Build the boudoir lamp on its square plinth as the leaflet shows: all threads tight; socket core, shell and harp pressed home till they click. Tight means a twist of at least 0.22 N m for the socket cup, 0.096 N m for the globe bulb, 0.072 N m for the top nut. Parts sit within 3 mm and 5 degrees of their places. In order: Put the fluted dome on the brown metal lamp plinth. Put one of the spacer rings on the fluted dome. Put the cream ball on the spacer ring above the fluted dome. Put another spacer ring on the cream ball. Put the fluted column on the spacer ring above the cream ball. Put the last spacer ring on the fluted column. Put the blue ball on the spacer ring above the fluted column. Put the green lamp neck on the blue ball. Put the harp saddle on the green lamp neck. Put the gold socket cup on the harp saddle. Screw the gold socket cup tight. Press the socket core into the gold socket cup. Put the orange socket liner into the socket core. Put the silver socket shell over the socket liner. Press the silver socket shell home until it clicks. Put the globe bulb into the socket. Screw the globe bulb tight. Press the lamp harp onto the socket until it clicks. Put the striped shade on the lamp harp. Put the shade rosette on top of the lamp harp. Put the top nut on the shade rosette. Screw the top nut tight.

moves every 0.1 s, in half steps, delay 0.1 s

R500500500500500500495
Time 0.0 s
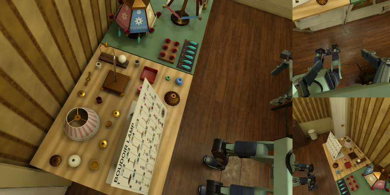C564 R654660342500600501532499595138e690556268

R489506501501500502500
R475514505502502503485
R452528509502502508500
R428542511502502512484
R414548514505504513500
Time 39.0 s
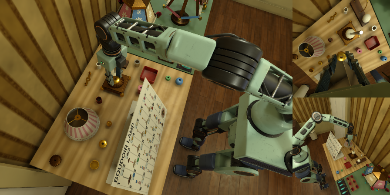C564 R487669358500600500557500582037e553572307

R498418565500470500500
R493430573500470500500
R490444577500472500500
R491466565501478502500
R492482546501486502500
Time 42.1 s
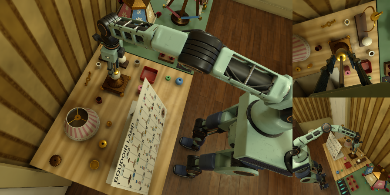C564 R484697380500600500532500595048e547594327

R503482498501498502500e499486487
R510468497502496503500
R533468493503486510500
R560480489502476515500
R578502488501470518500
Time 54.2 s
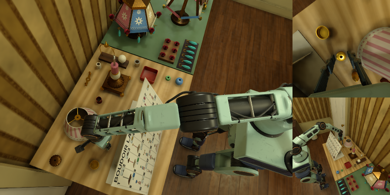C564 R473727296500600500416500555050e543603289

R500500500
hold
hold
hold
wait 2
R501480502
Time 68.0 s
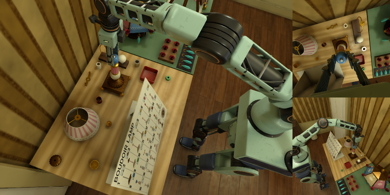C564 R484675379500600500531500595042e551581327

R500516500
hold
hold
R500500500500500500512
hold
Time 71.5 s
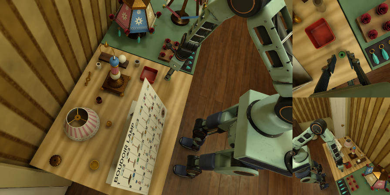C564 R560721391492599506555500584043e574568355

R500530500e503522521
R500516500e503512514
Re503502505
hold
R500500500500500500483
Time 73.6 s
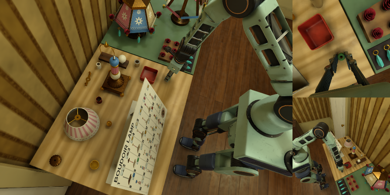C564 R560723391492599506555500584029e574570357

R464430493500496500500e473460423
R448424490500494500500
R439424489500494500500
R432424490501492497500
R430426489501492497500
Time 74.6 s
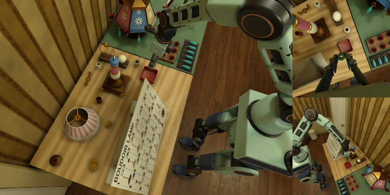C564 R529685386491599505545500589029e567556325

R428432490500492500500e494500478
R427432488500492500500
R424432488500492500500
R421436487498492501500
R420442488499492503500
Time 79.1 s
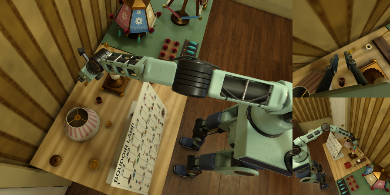C564 R447707373457586527553500585026e542602312

R497552511506502510500
R500526509
R501510502
hold
hold
R498516501
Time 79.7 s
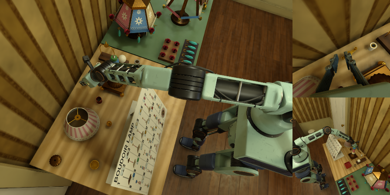C564 R446717374452582531555500584025e541610314

R497534504
R499538503
R501528502
R500514500
hold
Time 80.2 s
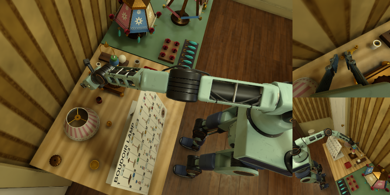C564 R446724375452582531555500584026e541617315

hold
R501500502500500500483
hold
R500500500
hold
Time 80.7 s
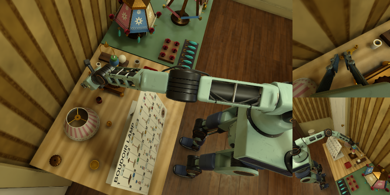C564 R446725375452582531555500584011e541617315

hold
hold
R500500500500500500497
hold
hold
hold
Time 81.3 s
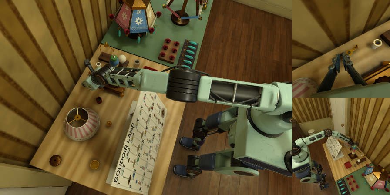C564 R446725375452582531555500584011e541617315

hold
R500482500
R502464499501502502500
R503440494501504502500
R508424486500504500500
R514408485499506498500
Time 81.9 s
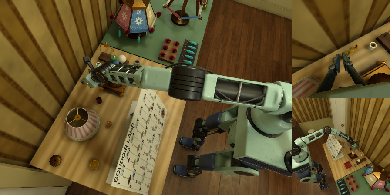C564 R446715374452581532556500583011e541610313

R524404486501508497500
R529404491502506499500
R534406495500506500500e524420466
R538408502e528424473
R540408502500504500500
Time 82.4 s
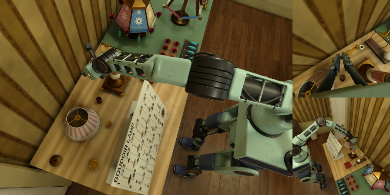C564 R455686371454581535560500580011e548582303

R544412505500504500500
R549412509502504499500
R556418505501504497500
R563422501499506498500
R569440496499506498500
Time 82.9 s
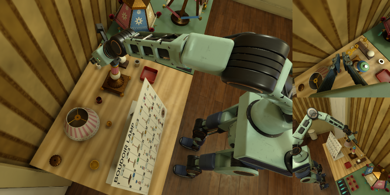C564 R469663372455581537563500577011e560561298

R571460492499506498500
R559480490
R542496490498504497500
R520502495
hold
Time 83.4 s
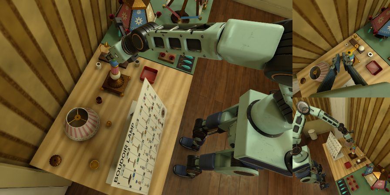C564 R483657370457582537566501575011e569552295

hold
R501510502
R501520502
R501520502
R500514500
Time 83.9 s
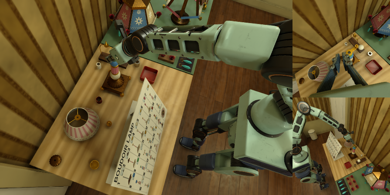C564 R483660370457582538566500575011e568553296

R499508498
hold
hold
hold
R500508500
R500514500
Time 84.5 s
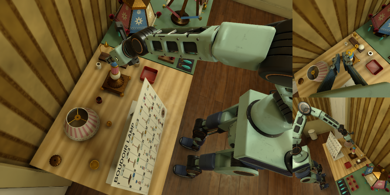C564 R483662370457582537566500575011e567554296

R500512500
hold
hold
hold
R500500500500500500511
hold
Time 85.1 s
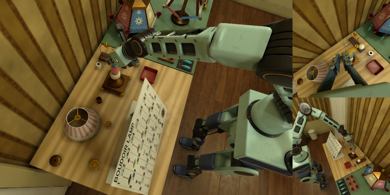C564 R483664370457582538566500575011e567554297

hold
hold
R502498499
R505484493500498500500
R509468483499494498504
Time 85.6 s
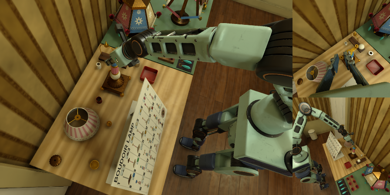C564 R483663370457582537566500575022e568553296

R507470464497484495500
R499482445495474491507
R491496436494466490500e518484511
R487508432493464488500
R484518431493464488500
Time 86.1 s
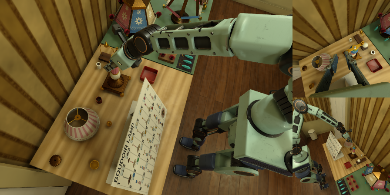C564 R483658359456586527551499586029e573548297

R482524432493464488504
R480532431495464487500
R481536433496464489500
R481540433496464489500
R479540434498464488503
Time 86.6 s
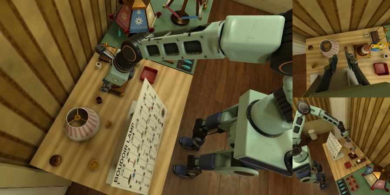C564 R477667338462592506515500599033e568552301

R479542434499466487500
R478544432499464487500
R478546432501464486500
R479546434502464487503e462550482
R481548433503464489500e465552478
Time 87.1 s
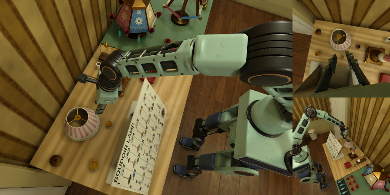C564 R471679319475597496482500598038e558564298

R482550432503464489500
R484550431505464488500
R484550431505464488504
R488552429506464490500
R492554429507464492500
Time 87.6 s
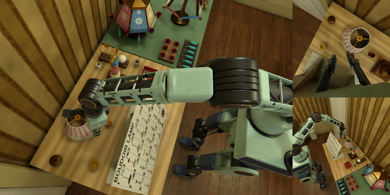C564 R467693300489599493449500586043e550581292

R496556427507464492503
R499560425507464492506
R502562423506466494500
R506558430507468496500
R508544445505474497500
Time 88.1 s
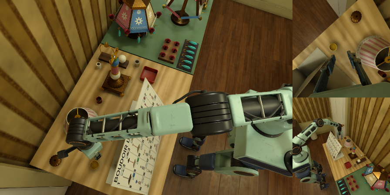C564 R466709279498600498423500564049e545599282

R508532461503482498500
R505516481
R501504493500498500503
hold
hold
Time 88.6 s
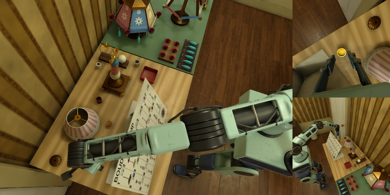C564 R468715272500600501416500555050e546604280

hold
hold
R496518497
R493534495
R494540497
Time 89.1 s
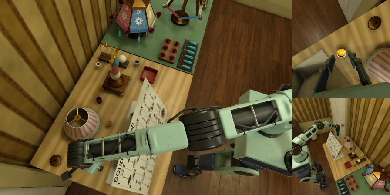C564 R467718272500600501416500555052e545608280

R496530497
R499516498
hold
R500500500
R500500500500500500480
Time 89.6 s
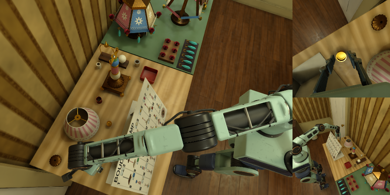C564 R466723271500600500416500555052e544612280

R500500500
hold
hold
hold
hold
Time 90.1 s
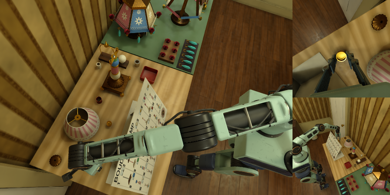C564 R466723271500600500416500555038e544612280

R500500500500500500493
R500500500500500500504
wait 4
R498482501
R498460505500502500500
R502438524500510500500e507442501
R506426547500518500500e506430506
R506424563499524498500
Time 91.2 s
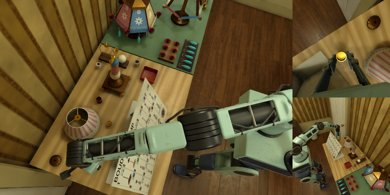C564 R467713275499600500419499559038e546600281

R508428576501530497500
R511430581501530497500
R513432580502530499500
R513432584500530500500
R515434583500530500500
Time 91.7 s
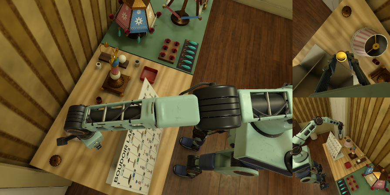C564 R469693296500600500439500579038e549583290

R514436582501530497500
R515436583502530499500
R516436585500530500500
R517436582500530500500e514470529
R516438585501530497500e513478527
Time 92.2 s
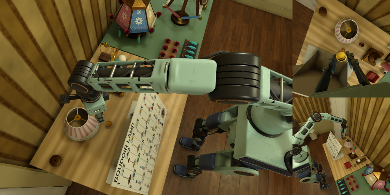C564 R474675320500600500464500593038e553571299

R516440585501530497500
R514440586500532500500
R517442587500532500500
R516446590500530500500
R516450594500530500500
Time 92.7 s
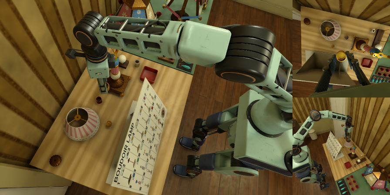C564 R478660341500600500490500600038e556567307

R517456596500532500500
R516462599502532499500
R515474595502530499500
R513484589501526502500
R512492571501520502500
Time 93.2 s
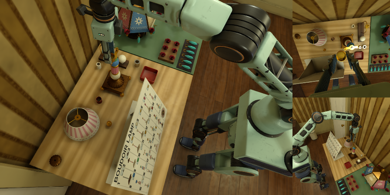C564 R483648368501600500520500598038e556569321

R510496550500514500500
R502498524502508499500
R499500507
Re496502493
hold
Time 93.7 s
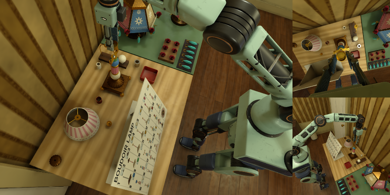C564 R485647380500600500532500595038e556572328

hold
R500520500
R500540500
R499552498
R499552498
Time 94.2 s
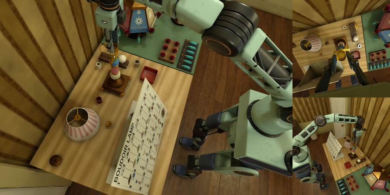C564 R485653379500600500531500595038e555574327

R499540498
R499522498
R500508500
hold
hold
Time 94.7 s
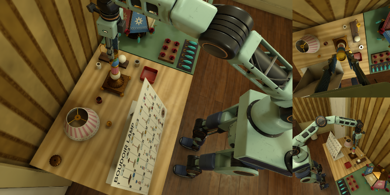C564 R485660379500600500531500595038e554575327

R499504498500546500500
R499504498500592500500
R499504498500608500500e490512483
R499504498500606500500
R499504498500608500500
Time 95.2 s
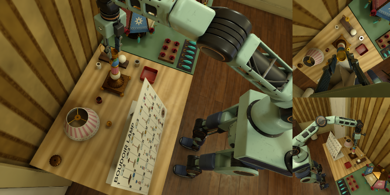C564 R485660379500600500582500557038e552577324

R498504497502610499500
R498504497502610499500
R498504497500608500500
R496504497500610500500e489518488
R496504497500608500500
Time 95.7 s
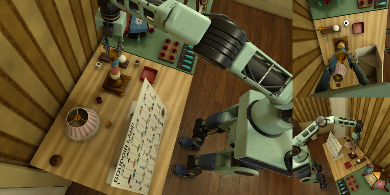C564 R485660380500600500592500460038e550580321

R496504497500610500500
R495504498500608500500
R495504498500610500500
R495504498500610500500e490518490
R495504498500610500500
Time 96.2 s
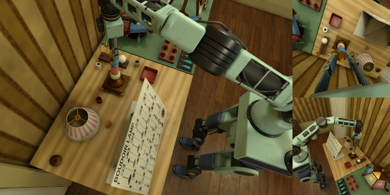C564 R485660379500600500513500401038e548583318

R495504498502600499500
R493504499500564500500
R494502501500522500500
hold
hold
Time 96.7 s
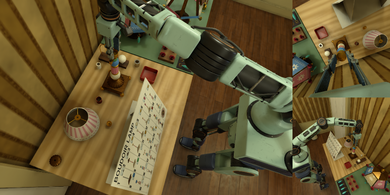C564 R485660379501600500455500411038e548585318

R498502501500500500500
hold
hold
hold
R500500500
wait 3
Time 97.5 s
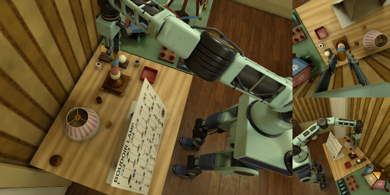C564 R485660379501600500455500411038e548585318

R498500501500500500510
R498500501500500500509
hold
hold
hold
R500502500501472502500
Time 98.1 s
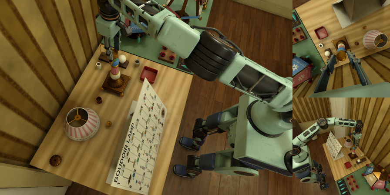C564 R485660379501600500455500411047e548585318

R497502499499428503500
R497502499499402503500
R498500501500398500500
R499500498500394500500e503494505
R500500500498394501500
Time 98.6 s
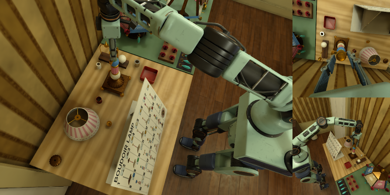C564 R484660379500600500528500404047e549582319

R501500502498394501500
R500500500500394500500
R499500498500394500500
R500500500498396501500
R501500502498392501500e507490508
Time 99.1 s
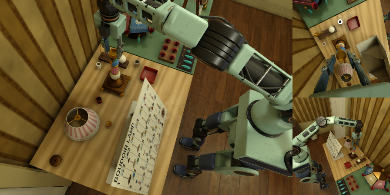C564 R484661379500600500596500473047e551579323

R500500500498396501500
R499500498500424500500
R500500500500466500500
R500500500
R500500500500500500486
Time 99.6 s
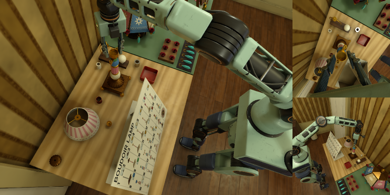C564 R485661379500600500593500537047e552577324

hold
hold
hold
hold
R497500499500522500493
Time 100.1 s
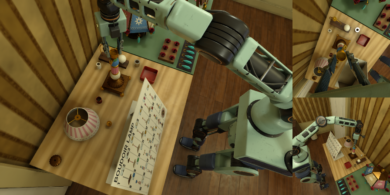C564 R485661379501600500593500537038e552577324

R497500499500554500504
R497500499501574502500
R497500499501580502500
R497500499500560500500
R497500499500526500500
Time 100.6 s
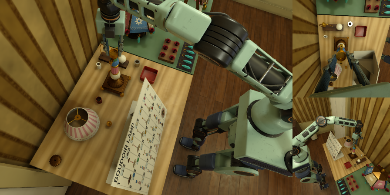C564 R485661379500600500599500484038e551579323

hold
R497498499500502500500
hold
R497498499500500500490
hold
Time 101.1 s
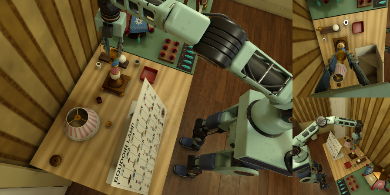C564 R485661379500600500597500478038e551579322

hold
R497498499500522500500
R497498499500554500500e494512490
R497498499500574500500
R497498499502580499500
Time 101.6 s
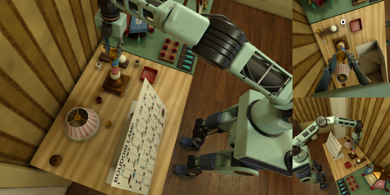C564 R485661379500600500588500453038e550580321

R497498499502562499500
R497498499500528500500
hold
hold
hold
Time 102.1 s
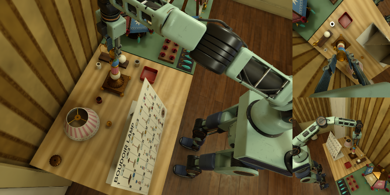C564 R485661379500600500567500426038e550581320

hold
R497498499500508500500
R497498499500538500500
R497498499500566500500
R497498499500578500500
R497498499500574500500
